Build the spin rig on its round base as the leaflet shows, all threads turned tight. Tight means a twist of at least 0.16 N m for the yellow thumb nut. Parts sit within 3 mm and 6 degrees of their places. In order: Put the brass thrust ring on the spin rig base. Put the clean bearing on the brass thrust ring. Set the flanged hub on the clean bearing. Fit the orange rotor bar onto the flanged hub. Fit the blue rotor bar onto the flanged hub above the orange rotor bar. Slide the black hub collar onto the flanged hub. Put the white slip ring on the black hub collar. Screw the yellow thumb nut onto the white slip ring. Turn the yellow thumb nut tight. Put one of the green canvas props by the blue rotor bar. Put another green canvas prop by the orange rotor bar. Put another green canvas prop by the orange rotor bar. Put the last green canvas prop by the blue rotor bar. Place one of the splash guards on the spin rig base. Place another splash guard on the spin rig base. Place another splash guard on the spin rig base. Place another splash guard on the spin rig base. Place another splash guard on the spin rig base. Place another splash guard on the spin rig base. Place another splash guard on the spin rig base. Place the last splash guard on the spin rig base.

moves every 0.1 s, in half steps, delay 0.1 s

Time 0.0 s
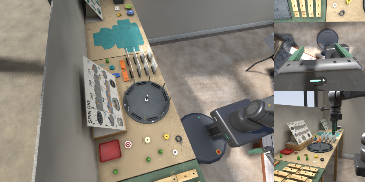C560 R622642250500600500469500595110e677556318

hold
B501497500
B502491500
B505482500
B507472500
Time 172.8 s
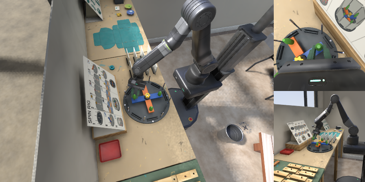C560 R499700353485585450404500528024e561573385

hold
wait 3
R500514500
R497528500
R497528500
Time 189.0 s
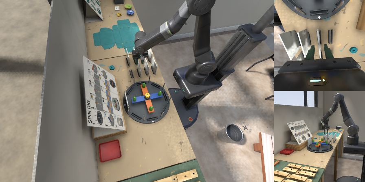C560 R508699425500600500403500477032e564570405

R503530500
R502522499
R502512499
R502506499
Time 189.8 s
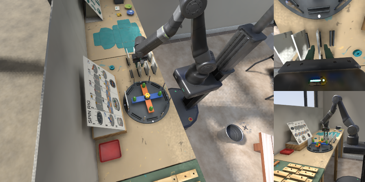C560 R508705424500600500403500477032e559572405

hold
hold
hold
hold
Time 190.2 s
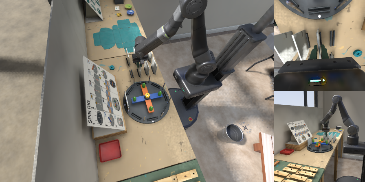C560 R508705424500600500403500477004e560572405

hold
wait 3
R502480499
R502458499
R501434494
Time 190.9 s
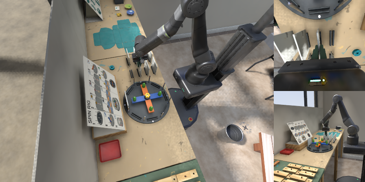C560 R508701424500600500403500477004e563570405

R501416484500496500500
R501412464500492500500
R499418443500488500500
R495436421500482500500
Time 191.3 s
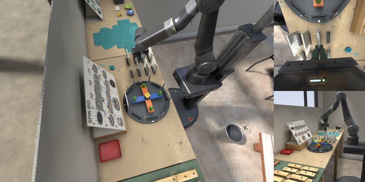C560 R507683417500600500404500471004e576564401

R494454406500478500500
R495468401499478498500
R494478399497476500500
R493482398498476501500
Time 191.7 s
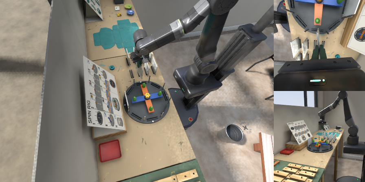C560 R506675395500600500411500455004e581562394

R494484396500476500500
R495484394500476500500
R493486395497476500500
R493486398497476500500
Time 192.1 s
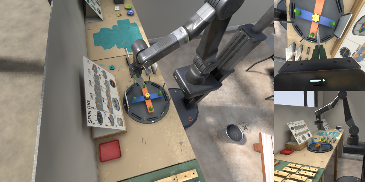C560 R505671372500600501421500439004e581563386

R494488396500476500500
R494490396498476501500
R494492396498476501500
R494496399500478500500
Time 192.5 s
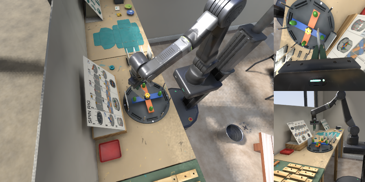C560 R503669348499600501433500425004e579566377

R495502401499478498500
R495512414497480500500
R497518432498484501500
R499522458498490501500
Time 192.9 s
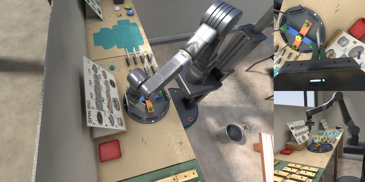C560 R502672329500600501445500416004e575570367

R500524480498494501500
R501514494
hold
hold
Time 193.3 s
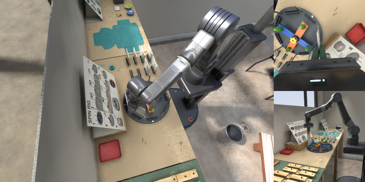C560 R502675326499600500448500415004e574572365

hold
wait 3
R500498503
hold
hold
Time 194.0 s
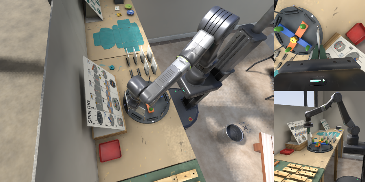C560 R501675326499600500448500415004e573572365

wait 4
R505502504
R505508504500498500500
R504514502
R504522502
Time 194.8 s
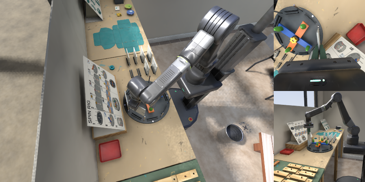C560 R502677326499600500448500414004e573572365

R502536503
R501548502
R501556502
R502560503
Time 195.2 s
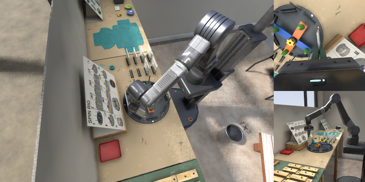C560 R502688326500600500448500414004e569575361

R501554502
R501544502
R501530502
R502520503
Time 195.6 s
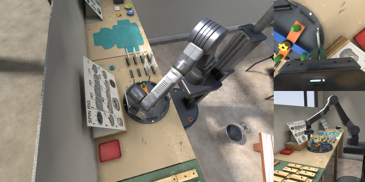C560 R502698326500600500448500414004e565579358

R501516502
R501516502
R501512502
R501508502
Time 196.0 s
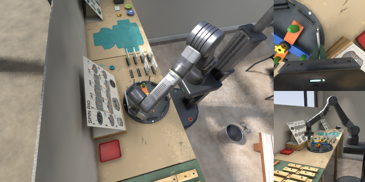C560 R502702326499600500448500414004e564581357

hold
hold
R501502502500500500510
R501502502500500500507
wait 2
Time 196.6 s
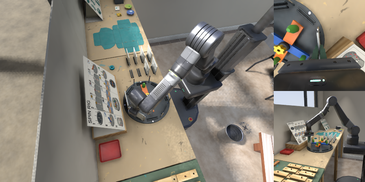C560 R502702326500600500448500414010e564581357

hold
hold
hold
hold
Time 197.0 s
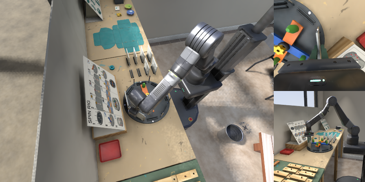C560 R502703326500600500448500414011e563581357

hold
hold
hold
hold
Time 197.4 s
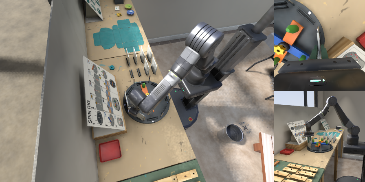C560 R502703326500600500448500414011e563581357

hold
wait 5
R502478503500500500521
R502456503
R501432502
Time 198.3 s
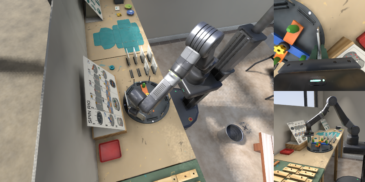C560 R502700326500600500448500414011e565579358

R504420509500502500500
R512436546500510500500
R518464584500518500500
R524484602500522500500
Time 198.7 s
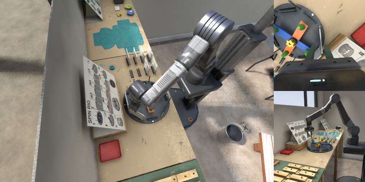C560 R504686333499600500444500417032e572571367

R524494605500524500500
R524498605500524500500
R526500604502522499500
R526500604502522499500
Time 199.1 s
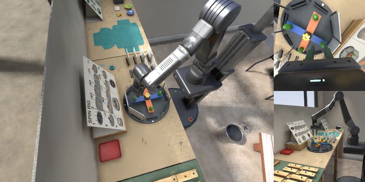C560 R508684356499600499430499429032e577566379

R526498604500524500500
R526498604500524500500
R526500604502522499500
R524502605503522500500
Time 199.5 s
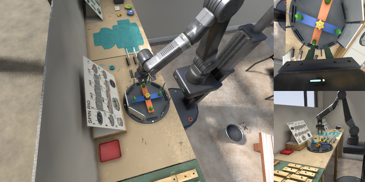C560 R514684379500600499418499443032e581563389

R523502603503522500500
R524504602500522500500
R524506602500524500500
R524508602502524499500
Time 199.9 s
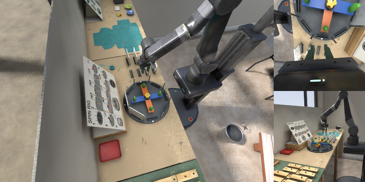C560 R519686403500600499409499458032e584561397

R522510599503522500500
R521516587503518500500
R517518570502514499500
R511520547502510499500
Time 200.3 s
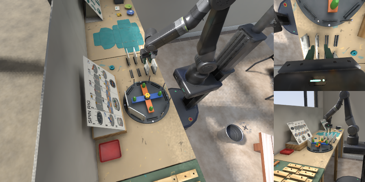C560 R523689423500600499404500473032e582562404

R505520526503506500500
R503514510
hold
R502498499500500500500
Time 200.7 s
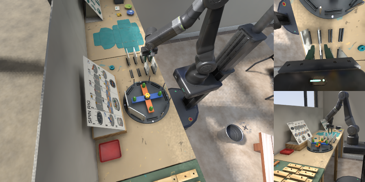C560 R524692428500600500403500477032e579563406

R502498499
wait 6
R502500496
hold
hold
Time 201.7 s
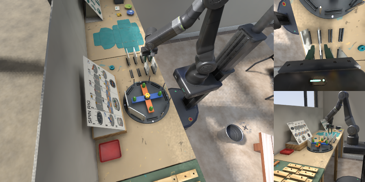C560 R524692428500600500403500477032e579563406

hold
R502514499
R500530500
R499534498
R500534500
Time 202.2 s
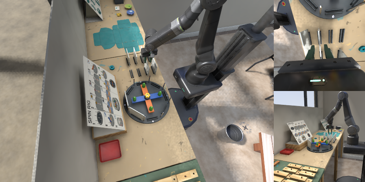C560 R524697428500600500403500477032e574565406

R502534499
R502532499
R502522499
R502512499
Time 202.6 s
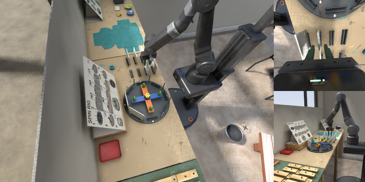C560 R524704428500600500403500477032e568567407

R502506499
hold
hold
R503498500500500500468
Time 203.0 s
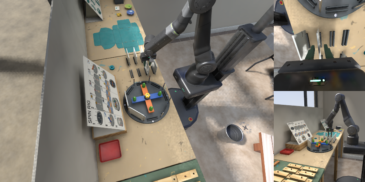C560 R524705428500600500403500477032e567568407

hold
hold
hold
hold
hold
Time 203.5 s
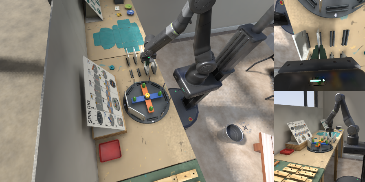C560 R524705428500600500403500477004e567568407

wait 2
R502480499
R502458499
R502436496500502500500
R502418489500504500500
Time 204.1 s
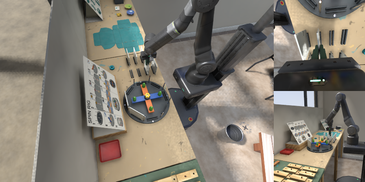C560 R524699428500600500403500477004e575564406

R504408475500510500500
R505406461500516500500
R505416444500524500500
R504430429500530500500
